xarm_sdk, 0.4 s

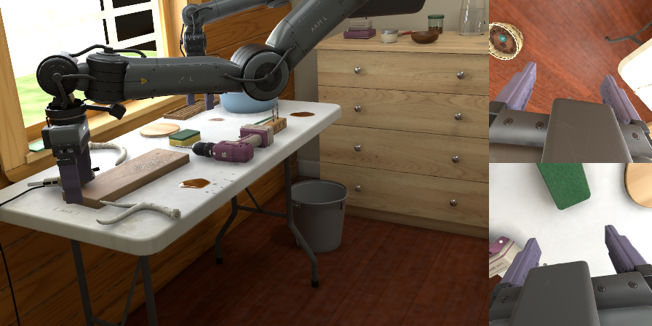R 432 -519 859, 1 1 -100, 61 -80 0, 94. L 645 400 962, 0 0 -100, 0 -100 0, 94. Base. Camera 387 1430 1362, -4 -94 -35, -100 7 -7
right.set_servo_cartesian([432.1, -519.4, 858.8, -179.8, -0.9, 37.3])
right.set_gripper_position(850)
left.set_servo_cartesian([644.5, 400.0, 962.4, -179.9, 0.0, 0.0])
left.set_gripper_position(850)
base.move(0.0, 0.0, 0.0)

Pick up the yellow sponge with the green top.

right.set_servo_cartesian([487.6, -482.5, 838.7, -180.1, -0.1, 49.0])
left.set_servo_cartesian([644.2, 400.1, 962.2, -180.0, 0.0, 0.0])
base.move(-0.1, -0.1, 0.0)
